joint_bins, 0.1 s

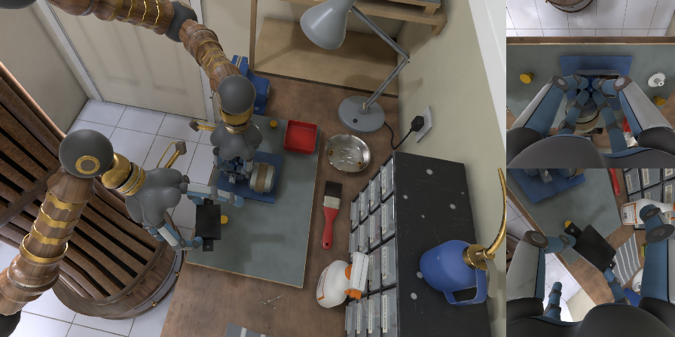R joints 7 25 -70 126 -1 -109 114, 502 167 201, 53 21 -82, 61 -77 20, 82, tips 0 -51 179, 116 0 177, 0 51 178, -115 0 177. L joints -88 -52 80 129 53 -107 12, 459 386 115, 0 0 -100, -92 39 0, 16, tips 0 18 179, 20 0 180, 0 -18 179, -19 0 180. Torso joints 492. Camera 722 25 876, -24 43 -87, 83 55 4

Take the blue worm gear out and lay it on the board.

128 128 128 128 128 128 128 89 128 128 128 128 128 128 128 128 128 128 128 128 127 127 131 130 130 126 129 1 128 127 127 126 128 127 128 130 127 130 128 127 128
